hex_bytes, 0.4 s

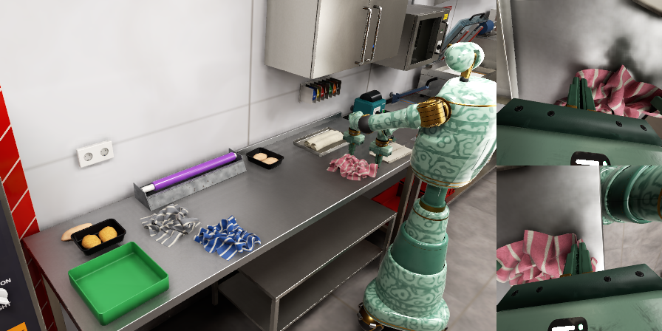R 735 1062 1979, 0 100 0, 70 0 -72, 3. L 618 1058 2107, 1 100 1, 70 0 -71, 2. Base. Camera 1105, 1 48 88, 100 -3 0

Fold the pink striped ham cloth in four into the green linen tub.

8517FC60E854814634FC872C7FB60A85580C643FFF800800800
